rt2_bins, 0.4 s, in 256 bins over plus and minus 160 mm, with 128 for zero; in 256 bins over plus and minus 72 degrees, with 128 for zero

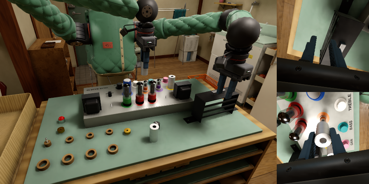R 645 70 198, 0 -1 -100, -100 0 0, 30. L 875 302 154, 1 0 -100, -98 -18 -1, 28. Base. Camera 1303 -128 470, -83 22 -51, 25 97 0

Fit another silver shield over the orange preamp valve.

0 128 132 117 128 128 128 217 128 127 128 128 128 128 190 128 128 128
